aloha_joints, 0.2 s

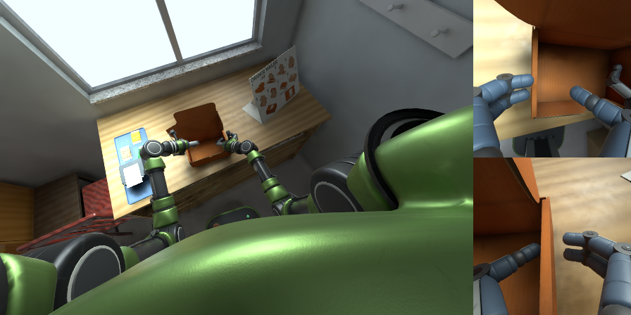R joints -6 -5 88 61 -45 40, 596 -97 819, 82 7 -57, 8 -100 0, 27, tips 0 -22 129, 12 21 131, -12 21 130. L joints 1 0 105 52 -83 88, 541 113 894, 36 -19 -91, 1 -98 21, 48, tips 0 31 130, 12 -31 131, -12 -37 133. Torso joints 663. Base. Camera 91 -17 1646, 39 -12 -91, -29 -96 0
[0.012, -0.004, 1.839, 0.905, -1.447, 1.540, 0.38, 0.000, 0.031, 0.130, 0.012, -0.031, 0.131, -0.012, -0.037, 0.133, -0.112, -0.087, 1.528, 1.063, -0.794, 0.696, 0.21, 0.000, -0.022, 0.129, 0.012, 0.021, 0.131, -0.012, 0.021, 0.130, 0.663, 0.000, 0.000, 0.000]

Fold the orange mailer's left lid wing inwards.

[0.054, -0.080, 1.883, 0.888, -1.324, 1.210, 0.35, 0.000, 0.032, 0.130, 0.012, -0.030, 0.131, -0.012, -0.031, 0.131, -0.111, -0.064, 1.446, 1.111, -0.769, 0.628, 0.14, 0.000, -0.017, 0.129, 0.012, 0.016, 0.131, -0.012, 0.016, 0.130, 0.663, 0.000, 0.000, 0.000]
